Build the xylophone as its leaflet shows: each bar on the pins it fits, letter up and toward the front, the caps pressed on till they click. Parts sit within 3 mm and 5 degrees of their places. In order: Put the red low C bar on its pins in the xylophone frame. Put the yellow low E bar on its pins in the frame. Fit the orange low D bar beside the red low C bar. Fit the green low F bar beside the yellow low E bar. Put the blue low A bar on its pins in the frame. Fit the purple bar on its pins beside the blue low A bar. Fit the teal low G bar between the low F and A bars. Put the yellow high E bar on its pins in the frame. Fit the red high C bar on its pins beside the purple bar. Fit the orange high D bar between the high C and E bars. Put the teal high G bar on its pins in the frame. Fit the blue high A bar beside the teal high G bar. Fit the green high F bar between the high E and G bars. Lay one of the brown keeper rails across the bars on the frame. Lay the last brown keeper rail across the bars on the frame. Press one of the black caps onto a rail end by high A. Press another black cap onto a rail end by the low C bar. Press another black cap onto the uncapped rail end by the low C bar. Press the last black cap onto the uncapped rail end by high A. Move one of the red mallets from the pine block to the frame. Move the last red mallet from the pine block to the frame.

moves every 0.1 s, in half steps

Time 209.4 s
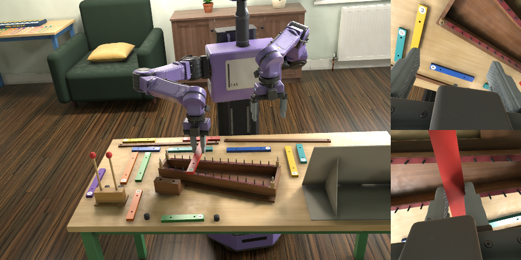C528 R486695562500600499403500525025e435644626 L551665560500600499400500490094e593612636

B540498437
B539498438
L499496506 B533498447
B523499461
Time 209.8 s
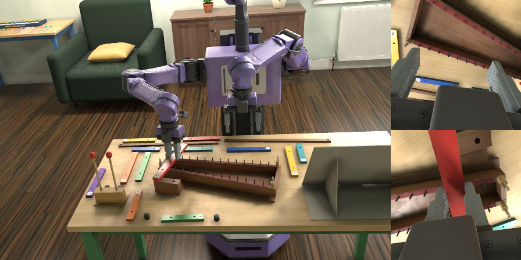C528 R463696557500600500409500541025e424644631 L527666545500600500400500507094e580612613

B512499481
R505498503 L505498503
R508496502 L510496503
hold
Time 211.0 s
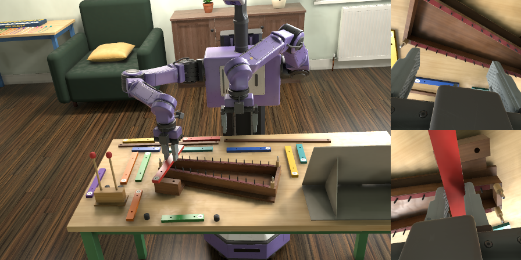C528 R464696553500600501405500530025e424644629 L528668549500600500400500509094e582607611

R573492427497416501500e567514426 L583550620
R581492422497408501500 L591556634e592418580
R582494423497404501500 L592558640e590432580
R582496427498404499500 L589560640e585448580
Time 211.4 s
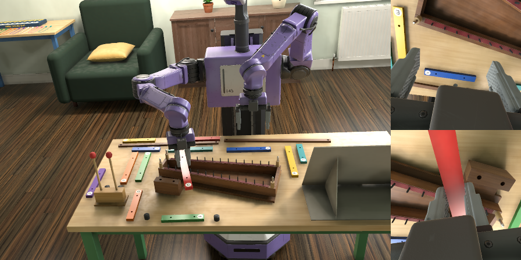C528 R476695541500600501402500478025e436647616 L543677570500600499400500509094e596592624

R584496431498404499500 L590560639e583460576
R586496437497404501500 L590564639e596478554
R587494442497404501500 L587568632e608498529
R588494449497404501500 L569572608e599516498
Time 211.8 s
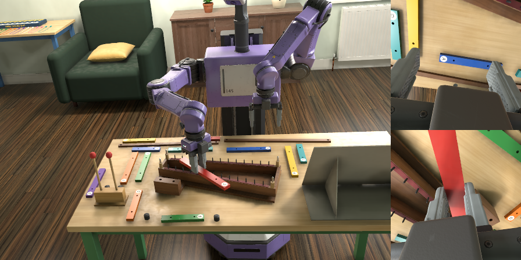C528 R490694530500600501428501431025e453649606 L557688592500600499400500509094e612587634

R588496457498402499500 L549572575e571526477
R588496464498402499500 L527552541e538522474
R588496473498402499500 Le517514482
R590496485497404501500
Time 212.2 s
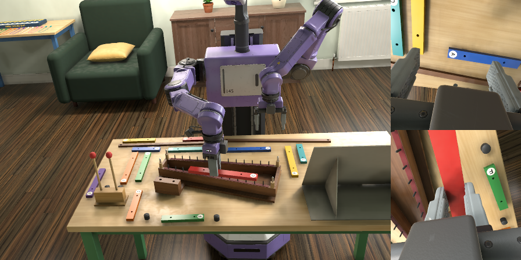C528 R505693524500600501476501403025e471650601 L562696599500600500400500509094e621590631

R592494498497404501500
R594494513497404501500
R596494526498404499500
R598494543498404499500
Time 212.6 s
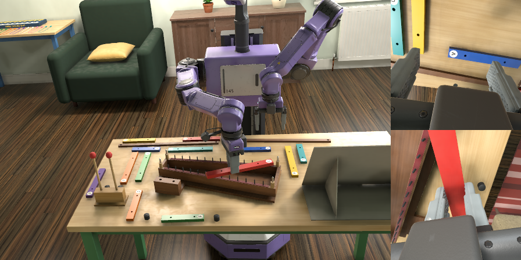C528 R520693526500600500531500405025e482649601 L562696600500600500400500509094e621591631

R599496556500404500500e509514501
R600500566500404500500e507522500 L499500502
R601510569501404498500e514530499
R599532568501406498500
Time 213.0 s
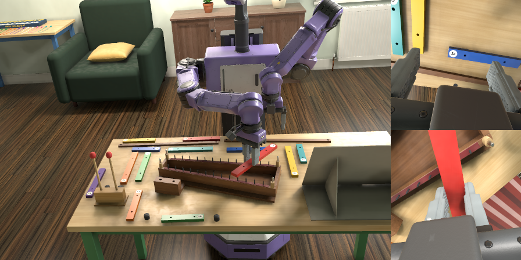C528 R537693537500600499577500436025e484652601 L562696600500600500400500509094e621590631

R593554564500412500500
R569572548500434500500
R545576531500458500500e514546504
R521556515e507536504
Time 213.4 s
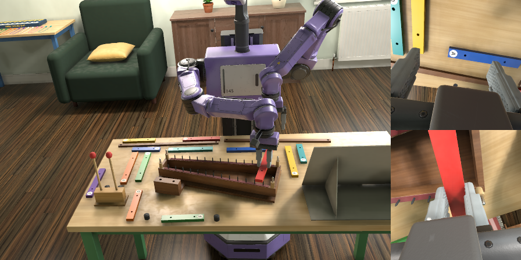C528 R548705544500600500595500467025e487659601 L562696600500600500400500509094e621590631

hold
hold
L500500500
hold
hold
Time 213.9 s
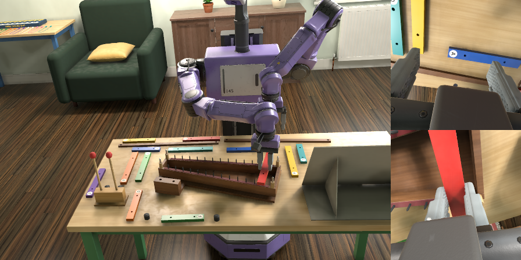C528 R549707545500600500595500469025e487662601 L562696600500600500400500509094e621590631

R498512499
R498524496503498499500
R497534498
R498536499
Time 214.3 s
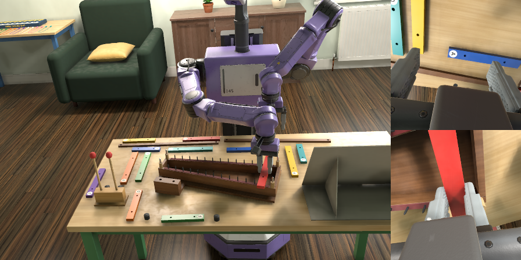C528 R548711544500600501595500470025e488663601 L562696600500600500400500509094e621590631

R500536500
R500534500
R500524500
R500514500498500499500
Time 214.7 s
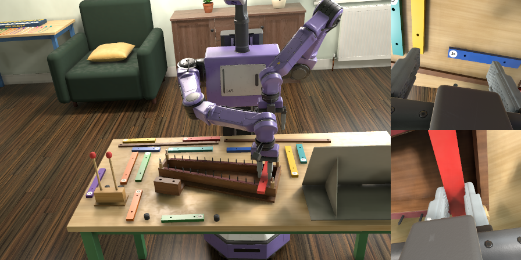C528 R548716544500600501595500470025e488665602 L562696600500600500400500509094e621590631

R500504500
hold
hold
R500500500500500500513
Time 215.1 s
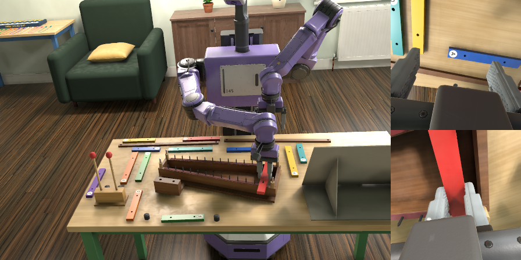C528 R548716544500600500595500470025e487666602 L562696600500600500400500509094e621590631

hold
hold
hold
R498494503500502500500 L505504499500500500460
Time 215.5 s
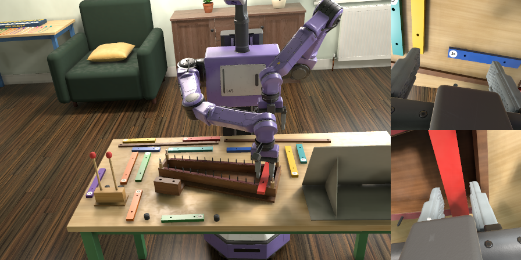C528 R548716544500600500595500470038e487666602 L562696600500600500400500509093e621590631

R491470511500508500500e483496497 L528524491500500500460
R479444525500516500505e460484493 L557552482500498500460
R453436556500536500500e410480496 L588584473
R427448589502558501500e368476504 L603604467500496500500
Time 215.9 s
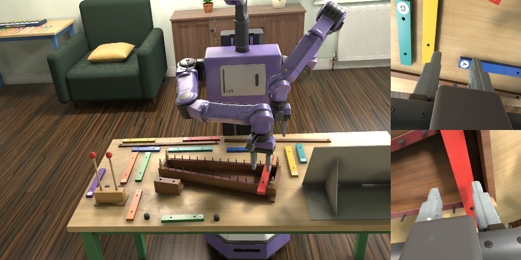C528 R544708549501600499591499458043e481664601 L572705596500600500400500508039e624593628

R403472617502574501500e341478518 L591608472
R392490629503582502500e339474533 L567598481
R389502634503584502500e344474548 L537566489
R388508636506586501500e356474559
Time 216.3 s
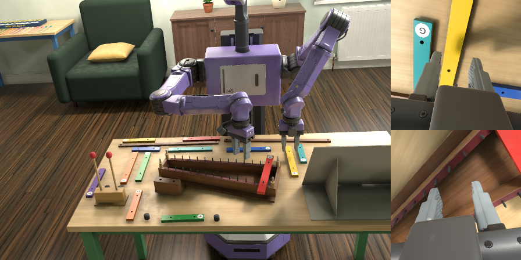C528 R527706570501600498563498422043e455660606 L582720593500600501400500507039e626598621

R385510632504586500500e365474572
R381510627504588500500e368472587 L502500501498500499500
R374512616504590500500e372476604
R366512607504592500500e377478623 L500500500
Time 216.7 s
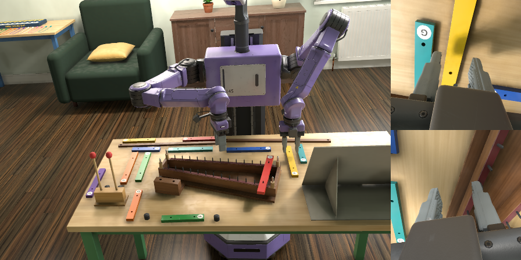C528 R508708590501600499517498401043e432656620 L583721593500600500400500507039e625598620

R356512592504594500500e387486642
R348512578503596502500e397490660
R342512560503596502500e415496673
R338512547503594502500
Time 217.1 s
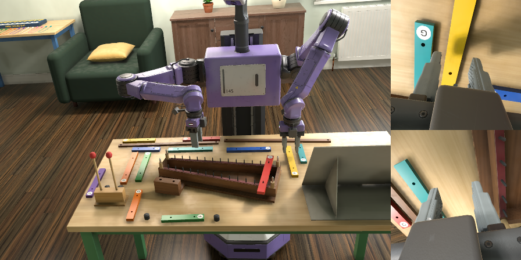C528 R483710602501600499464499407043e414654645 L583721593500600500400500507039e625598620

R334512530503592502500
R330512516503592502500
R330512502502590501500
R328510492502588501500
